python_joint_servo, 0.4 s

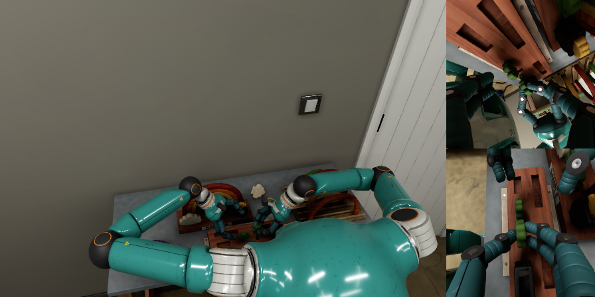R joints 71 41 -63 130 -112 65 -79, 307 65 72, 2 58 -81, 100 -3 1, 7, tips 0 -12 144, 12 12 147, -12 12 146. L joints 51 79 -42 127 -69 62 10, 328 145 98, -11 -62 -78, 77 -55 33, 78, tips 0 48 145, 12 -47 147, -12 -47 147. Torso joints 473. Base. Camera -372 332 1016, 76 -16 -63, -21 -98 -1
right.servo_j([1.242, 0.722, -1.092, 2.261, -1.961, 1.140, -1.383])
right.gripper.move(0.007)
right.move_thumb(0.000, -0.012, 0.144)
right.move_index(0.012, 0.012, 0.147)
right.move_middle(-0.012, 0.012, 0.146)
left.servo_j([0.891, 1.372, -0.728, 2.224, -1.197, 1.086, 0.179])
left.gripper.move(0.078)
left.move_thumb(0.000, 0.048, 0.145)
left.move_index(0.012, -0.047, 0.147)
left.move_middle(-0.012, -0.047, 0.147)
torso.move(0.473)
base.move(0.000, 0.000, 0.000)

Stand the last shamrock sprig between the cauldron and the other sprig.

right.servo_j([1.230, 0.727, -1.097, 2.284, -2.010, 1.138, -1.362])
right.gripper.move(0.000)
right.move_thumb(0.000, 0.016, 0.127)
right.move_index(0.012, -0.014, 0.133)
right.move_middle(-0.012, -0.013, 0.133)
left.servo_j([0.892, 1.372, -0.728, 2.225, -1.198, 1.086, 0.180])
left.move_middle(-0.012, -0.047, 0.146)
